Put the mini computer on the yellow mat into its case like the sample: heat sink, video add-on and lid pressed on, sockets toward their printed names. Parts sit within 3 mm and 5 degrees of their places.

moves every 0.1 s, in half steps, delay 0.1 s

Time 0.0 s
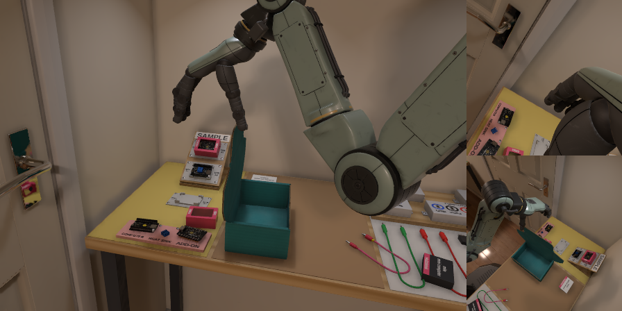C522 R489548416500600500406500533115t519487648i527625649m505626650r484626645e556555367

hold
R502494499
R500486500e500486500
R498472501e501470497
R500460500e500460500
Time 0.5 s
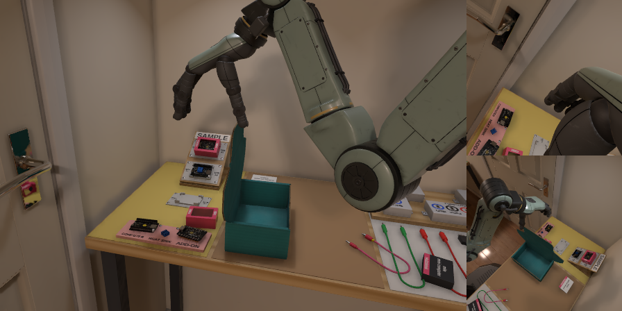C522 R489546416500600500406500533115t519487648i527625649m505626650r484626645e556554367

R501450497e496456504
R500450500e496456504
R500458500e498458501
R500462500e502460499
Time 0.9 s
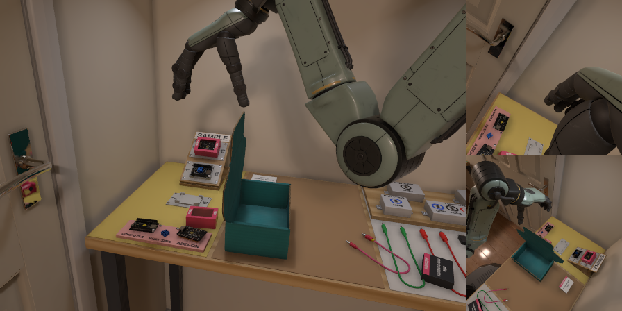C522 R489535416500600500406500533115t519487648i527625649m505626650r484626645e556544368

R500458500e500460500
R500458500e500460500
R500460500e500460500
R500464500e501462497
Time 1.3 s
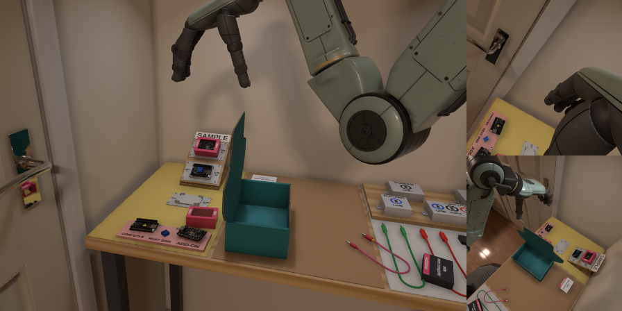C522 R489526416500600500406500533115t519487648i527625649m505626650r484626645e555535368

R500462500e501462497
R500460500e502460499
R500464500e504462496
R500478500e505470493
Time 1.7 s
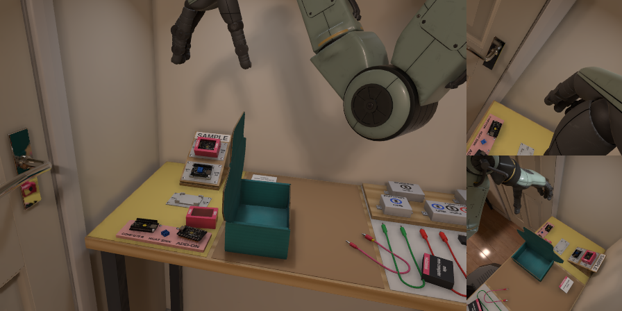C522 R489517416500600500406500533115t519487648i527625649m505626650r484626645e556526368

hold
hold
hold
hold
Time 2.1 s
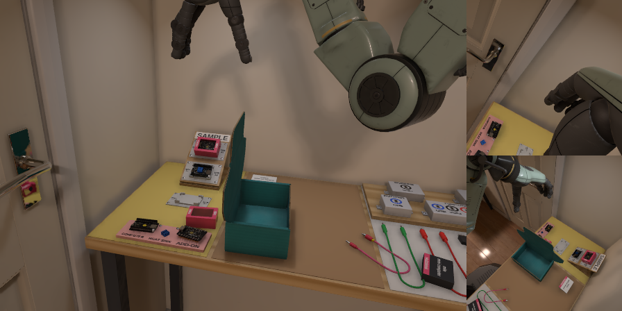C522 R489516416500600500406500533115t519487648i527625649m505626650r484626645e556522367

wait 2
Ri501500500r500497500
Ri502500500m501500500r500471500
Ri503500500m502500500r501436480
Rm503500500r502430450
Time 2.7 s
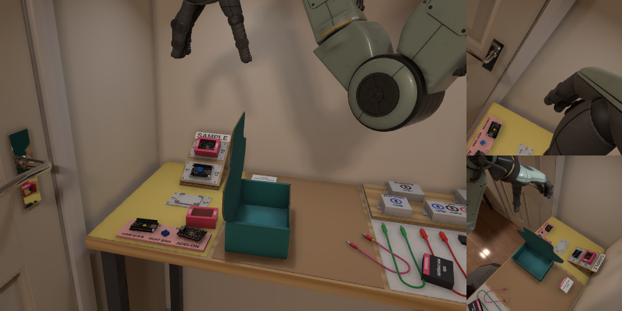C522 R489516416500600500406500533115t519487648i528625649m505626650r484619646e556522367

Rr503453441
Rr502483457
hold
Rr500499492
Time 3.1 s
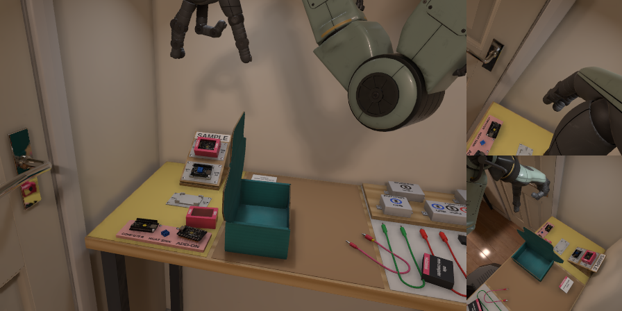C522 R489516416500600500406500533115t519487647i530625649m508626650r486548588e556522367

R499502498t500502501i500495501m500498500r500501495
R496510497t500505501i500492501m500494500
R494522496500504500500t500509501i500490500m500491500
R489538496500514500500t500511501i500490500m500490500
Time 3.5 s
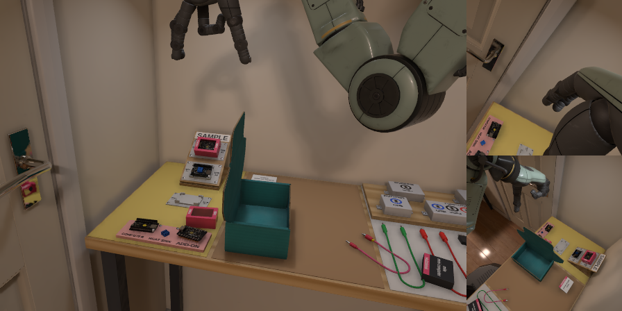C522 R489517416500600500406500533114t519488648i530620650m508624650r486548580e557523366

R486554494500526500500t500510501i500490500m500489500
R480568492500538500500i500489500m500489500
R477580489501544502500t500504499i500489500m500489500
R477588489503548501500t500502498i501489500m500489500
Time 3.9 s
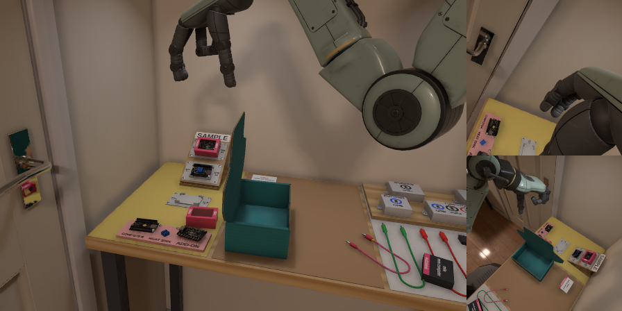C522 R486528414500600499413501550088t520502651i530607650m508610650r487549580e560527358

R479592490502552499500t500506499i501489500m500489500
R479592490503556501500t500508500i500489500m500489500
R479592490503558501500t500510500i500495500m500489500
R482592491501558502500t500511500i500495500m500495500
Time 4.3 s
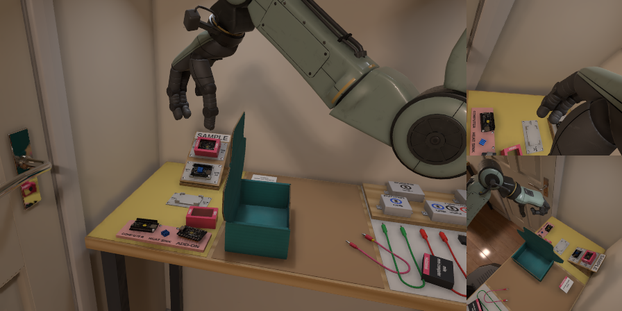C522 R481548412500600499439501579069t520507649i531593650m508597650r487549580e564530347

R482592491501558502500t500510500m500495500
R482590491502556499500t500510500
R482590491502554499500t500505499i499496499m500495499
R485590492500550500500t501524495i499487497m500487496r500500497
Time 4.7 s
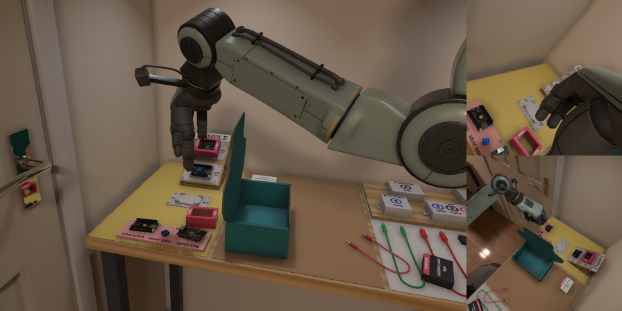C522 R477568410500600499479501598051t520519649i531588650m508589650r487549580e562530343

R485584492501544502500t500501500i500501500m500501500r500499500
R487572493501538502500t500503500i500501500m500501500r500500501
R490556494500530500500t499491502i501508502m500507502
R494538496500516500500
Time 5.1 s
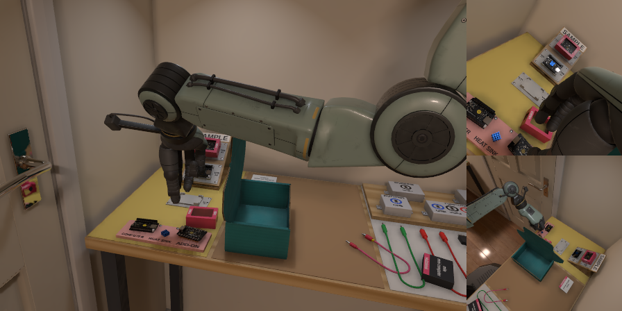C522 R474587409500600500514500599038t520528648i531585649m508586649r487548579e553528344

R496526497
R497512499
R500502500500500500500
hold
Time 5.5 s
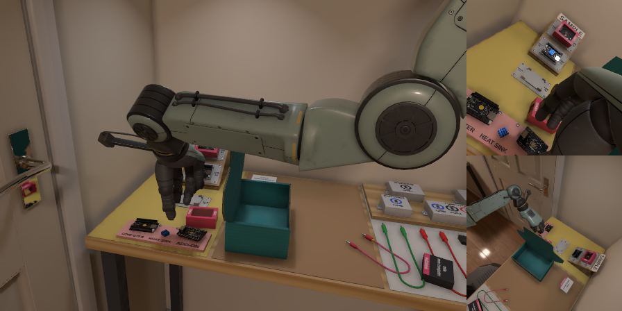C522 R473594408500600500521500598044t519524649i531588650m508588649r487549580e550526345

hold
hold
R503500501 B501500501
R507500501 B502500502
R509500500 B503500503
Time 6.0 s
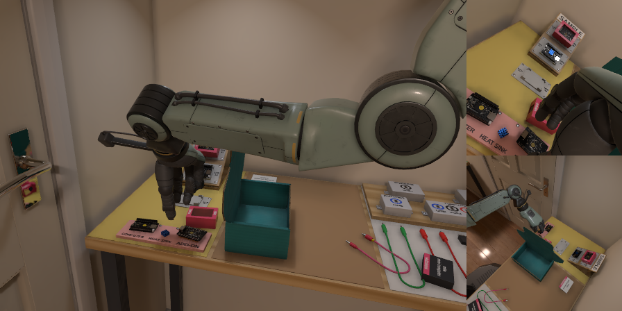C522 R473593408500600500521500598044t519524649i531588650m508588649r486549580e550526345

R510500502500502500500 B504500505
R513500503 B506500506
R517500503500502500500 B507500508
R522500505 B508500509
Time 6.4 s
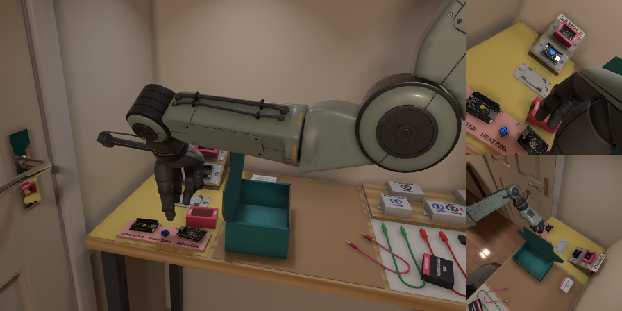C522 R472593407500600500520500598044t519524649i531588650m508588649r486549580e550527345

R525500506500502500500 B509500510
R528500509500504500500 B510500510
R532500512500504500500 B511500511
R534502513500504500500 B512500513
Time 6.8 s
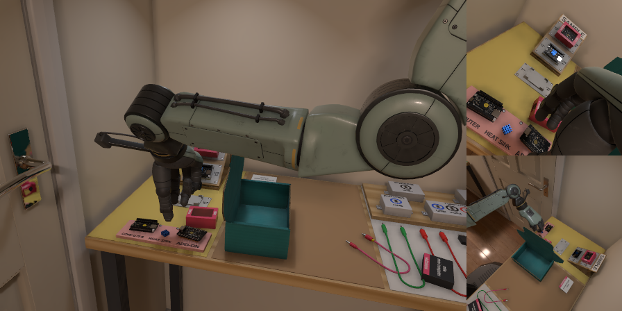C522 R472593406500600500519500598044t519524649i531588650m508588649r486549580e550529344

R536500512502504499500 B512500514
R540500513502506499500 B513500515
R543500515500506500500 B514500515
R544500517499506498500 B515500516
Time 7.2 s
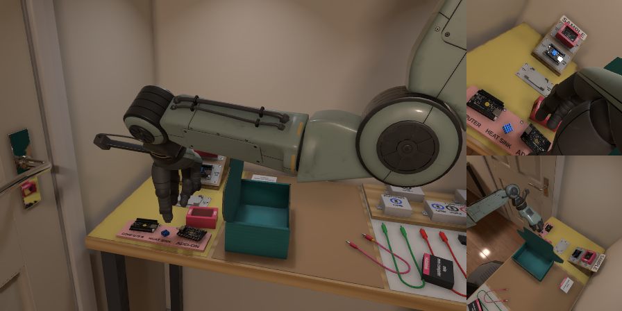C522 R471593405499600500519500598044t519524649i531588650m508588649r486549580e550531342

R546500519499506498500 B515500516
R548502518500506500500 B516500517
R550500520500506500500 B516500517
R551500518502506499500 B516500518
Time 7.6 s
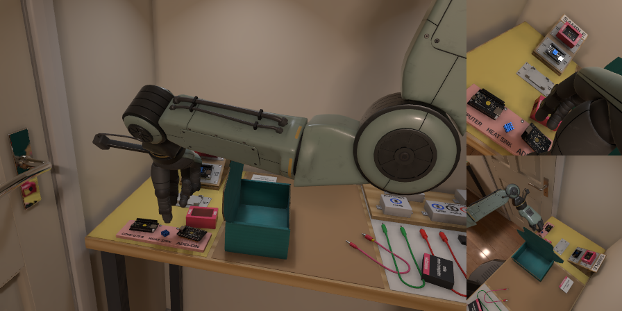C522 R471593405500600500518500598044t519524649i531588650m508588649r487549580e549532341

R551500519502508499500 B517500518
R551500522500508500500 B517500518
R549500523500506500500 B517500518
R552502521499506498500 B516500518
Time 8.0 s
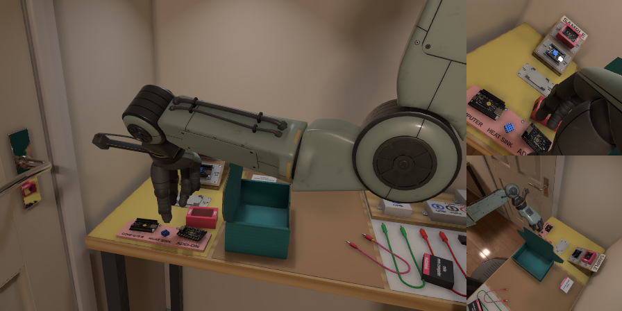C522 R471593405499600500518500598045t519524649i531588650m508588649r487549580e548533339

R551500521501508498500 B516500518
R551498522502508500500 B516500518
R551500523500506500500 B516500517
R548502522500506500500 B515500516
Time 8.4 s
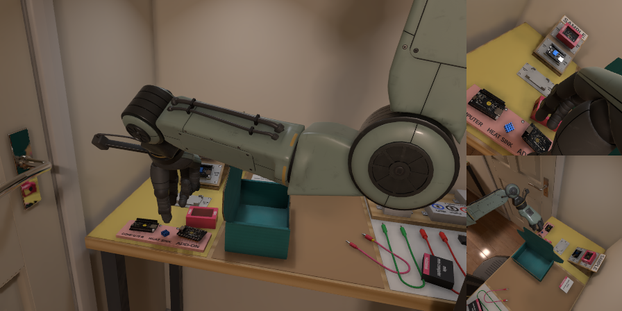C522 R471593405500600500518500598045t519524649i531588650m508588649r486549580e547534336

R545500521502508500500 B515500516
R545500519502508500500 B514500515
R542500518500506498500 B513500514
R542500519500506498500 B513500514
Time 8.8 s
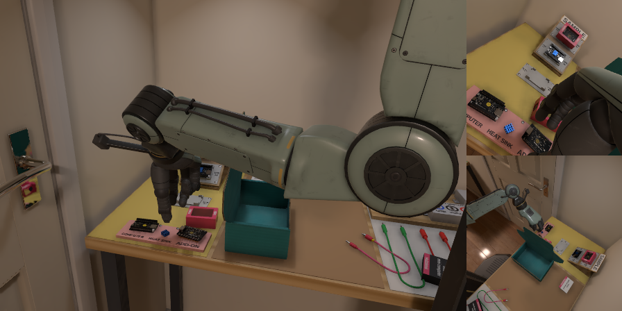C522 R471593405499600500518500598045t519524649i531588650m508588649r486549580e545534333

R537498518500506500500 B512500513
R535500517502504500500 B511500512
R533500515502504500500 B510500510
R532500514500506500500 B509500509
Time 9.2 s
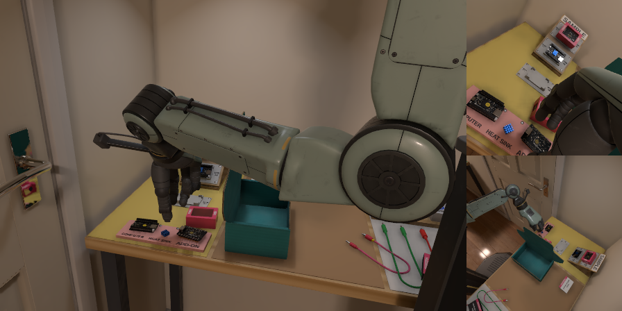C522 R471593406500600500518500598045t519524649i531588650m508588649r486549580e544534330

R528500513 B507500508
R524500511500504500500 B506500507
R519500510 B505500505
R515500510502504500500 B504500504
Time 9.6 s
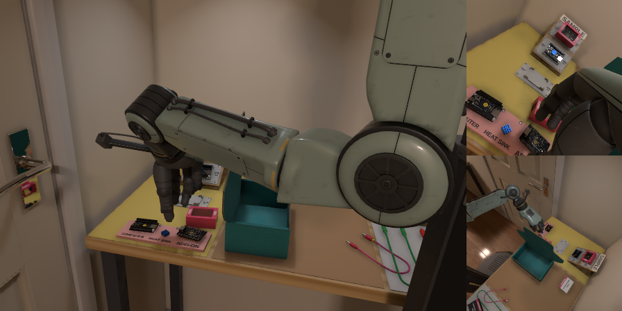C522 R472593407500600500519501598045t519524649i531588650m508588649r486549580e542534328

R511500509 B503500503
R509500505
R506500503
R504500504500502500500
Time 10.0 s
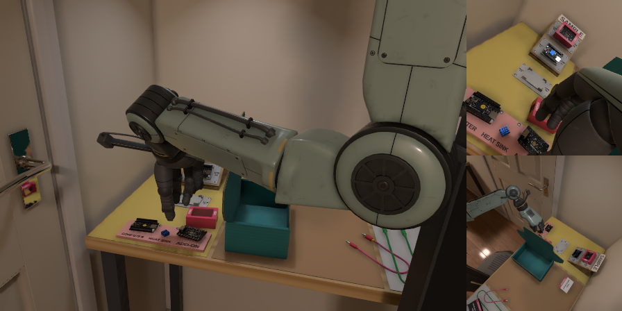C522 R472593407500600500520500598045t519524649i531588650m508588649r486549580e542534327

hold
hold
hold
R487506507500498500500
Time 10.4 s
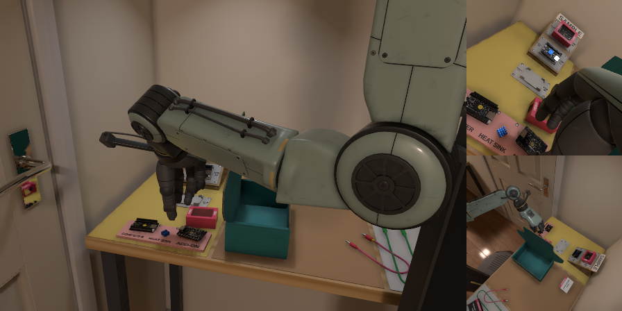C522 R473593408500600500521500598045t519524649i531588650m508588649r487549580e542534327

R474512517500496500500
R452520527500496500500
R435526537500496500500
R428530541500494500500
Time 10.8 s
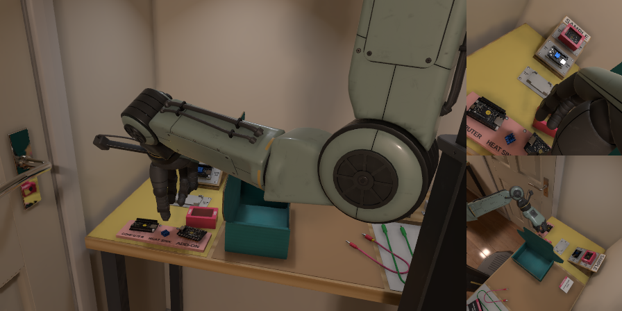C522 R467596411500600500519500598045t519524649i531588650m508588649r486549580e536534331

R432528539500494500500
R449520529500496500500
R466512520500496500500
R483506510
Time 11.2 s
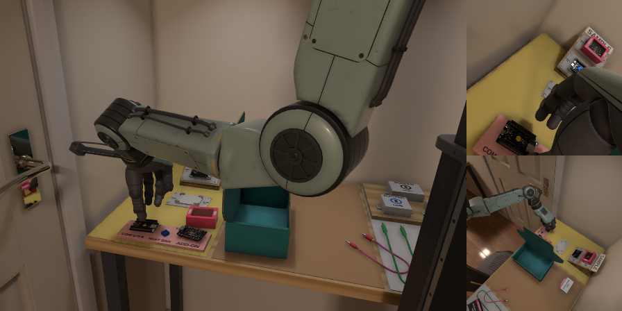C522 R453602420501600500515500599045t519524649i531588650m508588649r486549580e523533340

hold
hold
hold
hold
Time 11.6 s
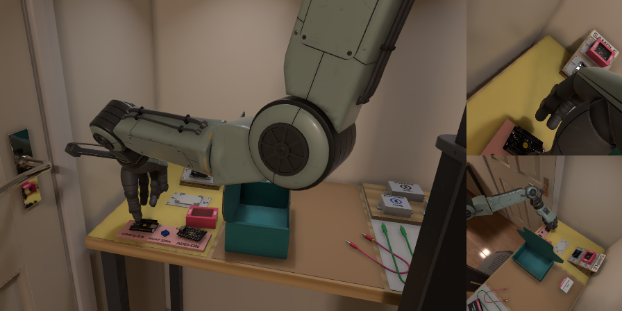C522 R451603421501600500514500599045t519524649i531588650m508588649r487549580e521532342

R500510500
R500522498
R500532498
R500540500
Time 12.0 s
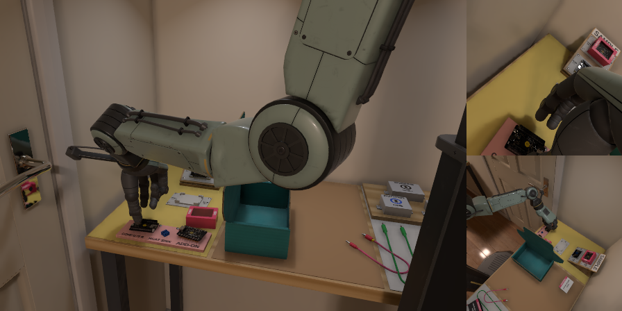C522 R451605421500600500514500599045t519524649i531588650m508588649r486549580e521532342

R500536500
R502526500
hold
R500502500
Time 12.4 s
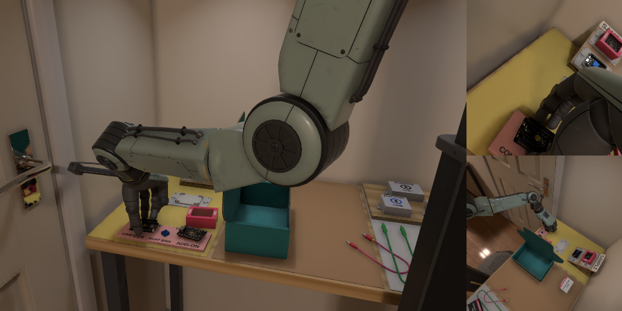C522 R451613421500600500514500599045t519524649i531588650m508588649r486549580e519532343

hold
hold
Rt500504500i500495499m500497500
Rt500506500i500494499m500496500
Ri500494500m500496500
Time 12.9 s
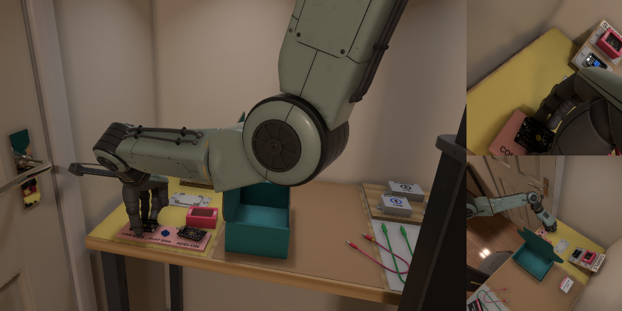C522 R451613421500600500514500599044t519524649i531588650m508587649r486549580e519532343

Rt501505500i500496500m500496500
Rt501500500i500501500m500496500
Rt501501500i499499500m500501500
Rt501505499i499498500m500499500r500500498
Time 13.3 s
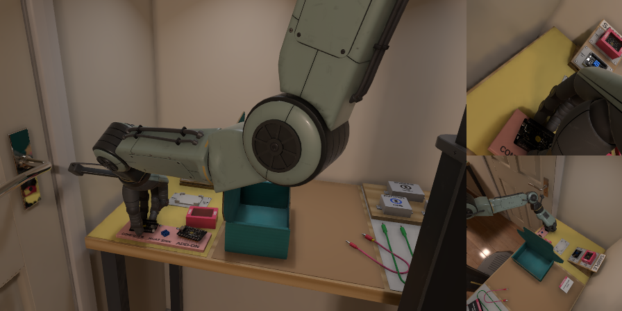C522 R451613421500600500514500599036t519527649i531583650m508583650r486549580e519532343

Rt501509498i499495499m500498499r500500496
Ri500496499
Ri500496499m500497499r500500496
Rr500500497
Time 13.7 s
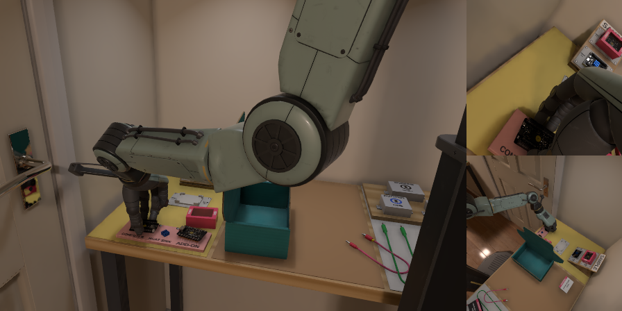C522 R451613421500600500514500599035t519528648i531582650m508583650r487549577e519532343

Rm500497499r500500497
R500492500t500508499r500500497
R500478500
R503466508r500501497
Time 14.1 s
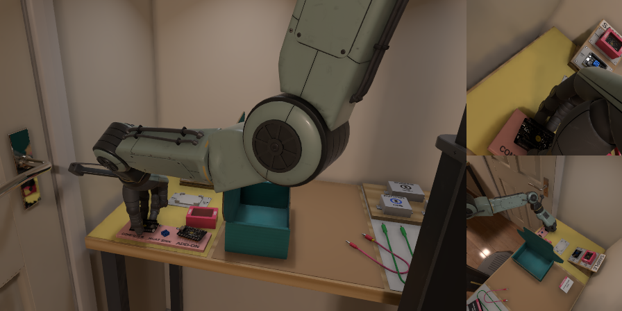C522 R451612421500600500514500599035t519529648i531582650m508583650r487549573e519532343

R512462519
R524468540500502500500r500501497
R538484560500504500500
R546496576500506500500r500501498
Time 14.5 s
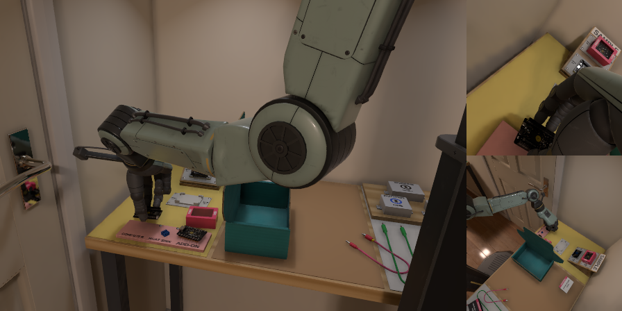C522 R454605425500600500514500599035t519529649i531582650m508583650r487550570e521532343

R550500581500506500500
R551500583502504500500
R551498583502504500500r500501499
R546502574502506500500
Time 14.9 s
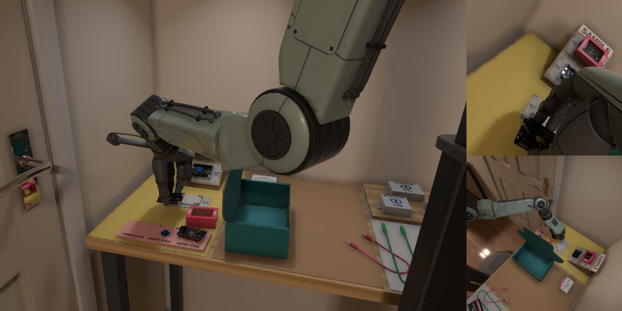C522 R464605443500600499518501598035t519529649i531582650m508583650r486551568e520531350

R536508561
R524518540502502500500
R512526517
R502522504
